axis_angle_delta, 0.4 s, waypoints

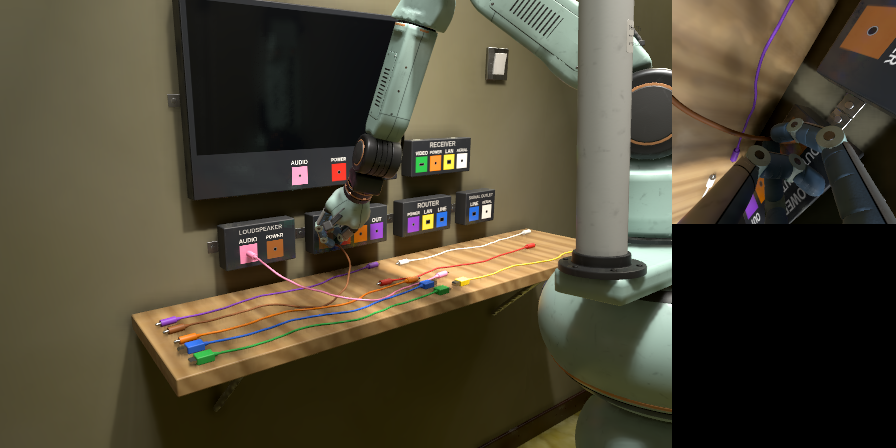R 533 177 894, 63 0 -77, 77 0 63, 21, tips 0 29 103, 8 -11 136, -7 -11 136. Base. Camera -368 763 1171, 81 -54 -22, -56 -83 -1

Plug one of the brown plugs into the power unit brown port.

position: 0.5 0.0 -0.1; rotation: 0.09 -0.99 -0.07 1.1; gripper: 2.3; thumb: 0.0 0.0 -0.1; index: -2.3 0.7 -1.0; middle: 2.3 0.8 -1.0
base: 0.0 0.0 0.0
